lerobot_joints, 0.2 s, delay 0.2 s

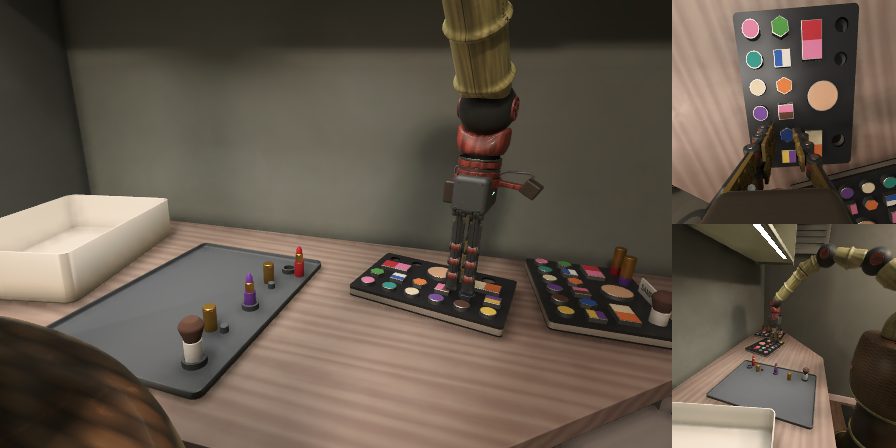R joints 14 52 18 65 0 44 -94, 738 -171 60, 0 0 -100, 99 -16 0, 28. Torso joints 365. Base. Camera 80 -189 350, 89 34 -31, 37 -93 2
{"j1.pos": 13.7, "j2.pos": 52.3, "j3.pos": 17.8, "j4.pos": 65.5, "j5.pos": 0.4, "j6.pos": 43.9, "j7.pos": -94.5, "grip.pos": 21, "t1.pos": 365.2, "forward.pos": 0.0, "left.pos": 0.0, "turn_left.pos": 0.0}

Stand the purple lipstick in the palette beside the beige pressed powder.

{"j1.pos": 7.2, "j2.pos": 41.9, "j3.pos": 21.9, "j4.pos": 76.4, "j5.pos": 0.3, "j6.pos": 39.2, "j7.pos": -73.4, "grip.pos": 24, "t1.pos": 365.2, "forward.pos": 0.0, "left.pos": -0.1, "turn_left.pos": 0.0}
